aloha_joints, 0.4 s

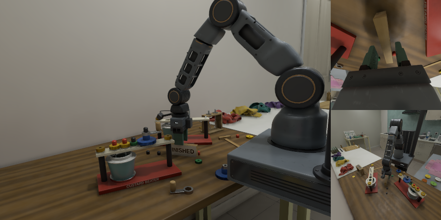R joints -9 35 114 0 31 -14, 466 65 68, 0 0 -100, 39 -92 0, 44. Torso joints 576. Base. Camera -107 691 365, 71 -68 -19, -70 -71 -6
[-0.157, 0.607, 1.998, 0.003, 0.533, -0.245, 0.47, 0.576, 0.000, 0.000, 0.000]

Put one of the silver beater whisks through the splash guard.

[-0.154, 0.689, 1.980, 0.003, 0.470, -0.249, 0.47, 0.576, 0.000, 0.000, 0.000]
